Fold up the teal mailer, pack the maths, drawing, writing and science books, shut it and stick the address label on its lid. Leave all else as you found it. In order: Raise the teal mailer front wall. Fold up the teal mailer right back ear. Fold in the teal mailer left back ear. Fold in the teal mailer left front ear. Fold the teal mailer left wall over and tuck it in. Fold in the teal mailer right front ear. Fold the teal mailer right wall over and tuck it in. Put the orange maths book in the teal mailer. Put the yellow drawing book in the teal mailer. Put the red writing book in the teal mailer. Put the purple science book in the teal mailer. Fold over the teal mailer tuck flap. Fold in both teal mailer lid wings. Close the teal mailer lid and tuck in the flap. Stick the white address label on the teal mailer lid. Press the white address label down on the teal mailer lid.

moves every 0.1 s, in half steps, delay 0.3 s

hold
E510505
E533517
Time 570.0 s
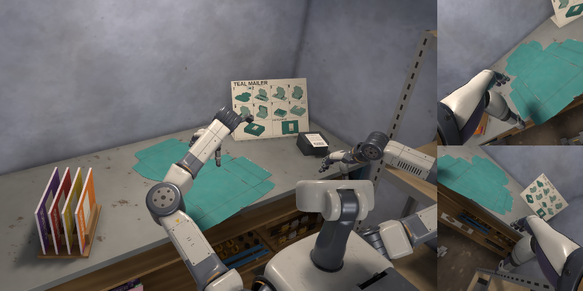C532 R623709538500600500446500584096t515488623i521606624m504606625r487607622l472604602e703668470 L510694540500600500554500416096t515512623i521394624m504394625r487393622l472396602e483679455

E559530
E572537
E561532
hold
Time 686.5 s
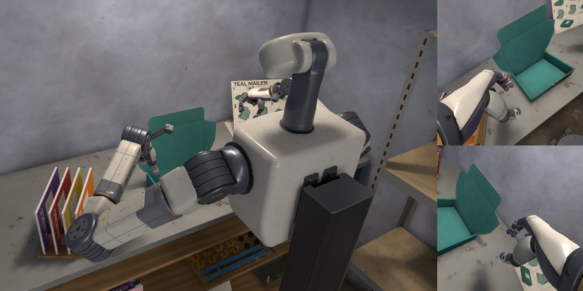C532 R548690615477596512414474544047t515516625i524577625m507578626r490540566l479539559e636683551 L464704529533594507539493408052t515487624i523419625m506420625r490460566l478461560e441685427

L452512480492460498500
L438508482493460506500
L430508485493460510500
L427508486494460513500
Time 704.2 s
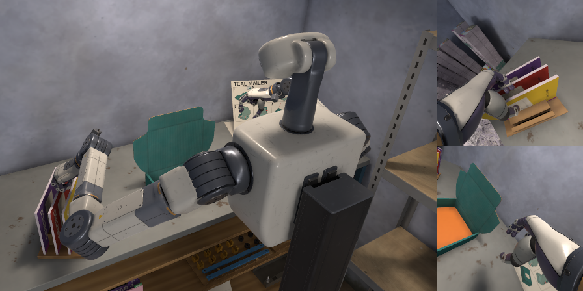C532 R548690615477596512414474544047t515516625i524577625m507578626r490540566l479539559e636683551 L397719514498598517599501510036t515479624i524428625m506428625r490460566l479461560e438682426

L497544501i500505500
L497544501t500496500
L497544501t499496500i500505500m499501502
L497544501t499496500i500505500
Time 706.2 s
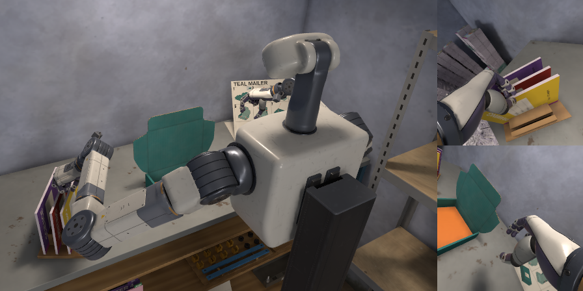C532 R549690615476596512414473544047t515516625i524577625m507578626r490540566l479539559e636683551 L396720513493598517599505511002t515461623i525446626m506442619r490460561l479460555e438682426

L538406480503508499500
L569430471504514502500e488476459
L591460466503518504500r499499499l500499499e495484445
L606484477502522505500t508465480i494521490m500511495e503496455
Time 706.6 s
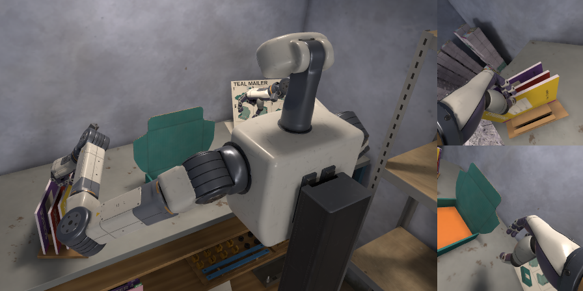C532 R547690616477597512414474544047t515516625i524577625m507578626r490540566l479539559e636683551 L396711513498599517599501510001t515461623i524445626m506444620r491460558l479460553e436680426

L612494502502526505500e508510482
L615498528503530508500i494520490m500513494r500498499e510520511
L616498545503532508500e512526532
L613498551503532508500e515530543
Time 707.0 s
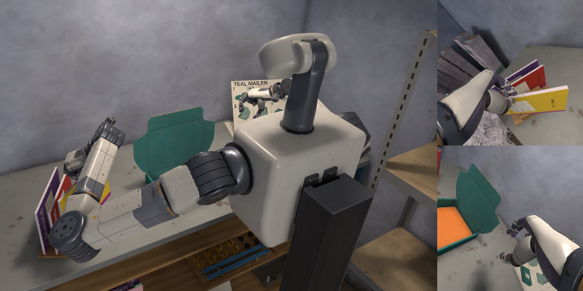C532 R548690615477596512414474544047t515516625i524577625m507578626r490540566l479539559e636683551 L412701508497598519600503499001t512460623i524447626m505441622r490458556l478459551e435677418

L611498550504532506500e516530550
L609500551506532507500e520532556
L605500558506532507500t510465480m499513493e521530563
L597502567503530508500e524526571
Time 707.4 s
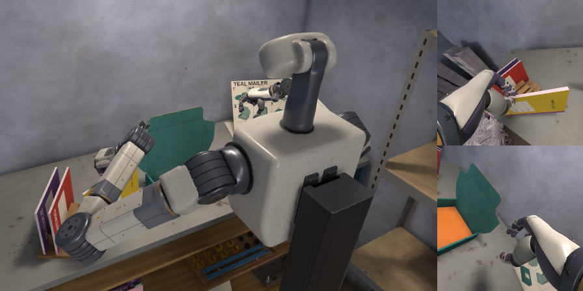C532 R548690616477596512414474544047t515516625i524577625m507578626r490540566l479539559e636683551 L434700515495597522597510479001t512460623i525448626m506441622r490457556l478458551e438681422

L587506583503530508500e525522578
L574508592505530509500e528518577
L563510600506530507500e527512574
L558510602506530507500e529506575
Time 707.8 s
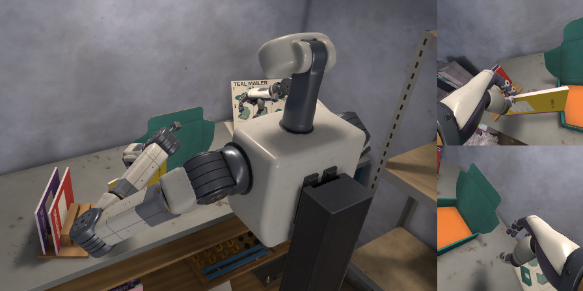C532 R548690615477596512414474544047t515516625i524577625m507578626r490540566l479539559e636683551 L454701526495597526590515460001t513461623i525448626m506441621r490457556l478458551e442687434

L555510603504528506500e529502575
L557512604504528506500t510465480m499514492e530500572
L556510606506528507500e531496570
L554510605506528507500e532492568
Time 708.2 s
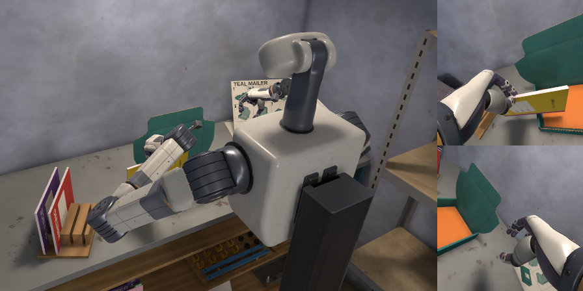C532 R548690616477597512414474544047t515516625i524577625m507578626r490540566l479539559e636683551 L468702545495596529579521443001t513461623i525448626m506441621r490457556l478458551e448690450

L554510602506528507500e535488567
L551510594506526507500e534488560
L542508579504522506500e529488551
L528504557505516504500e521490536
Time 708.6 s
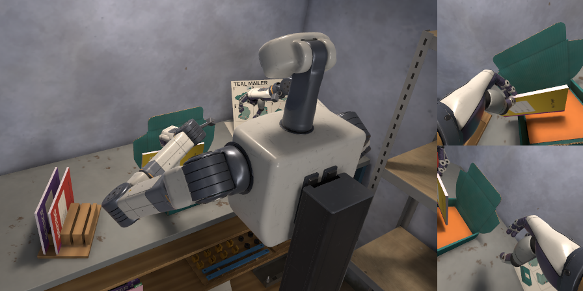C532 R548690616477597512414474544047t515516625i524577625m507578626r490540566l479539559e636683551 L479705566496595532566526429001t513461623i525448626m506441621r490457556l478458551e454689465

L513502528t511465480
hold
hold
hold
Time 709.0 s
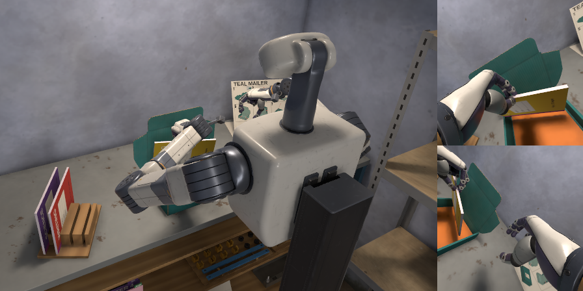C532 R548690616477596512414474544047t515516625i524577625m507578626r490540566l479539559e636683551 L487707581497594534554530421001t513461623i525448626m506441621r490457556l478458551e460686475

hold
hold
L491516514504498502500
L481534526505498503500m499514492
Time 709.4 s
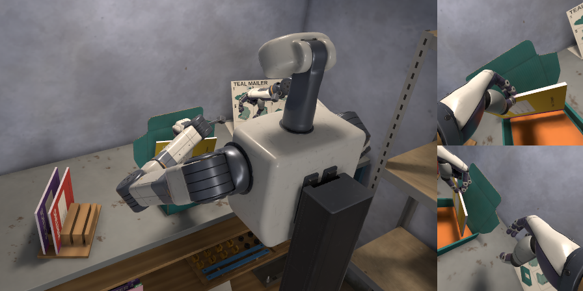C532 R548690615477596512414474544047t515516625i524577625m507578626r490540566l479539559e636683551 L488707583497594535552531421001t514461623i525447626m506442621r490457556l478458551e460686476

L475550535507496503500
L474550536509496504500
L479548530509496504500
L484542525507498503500
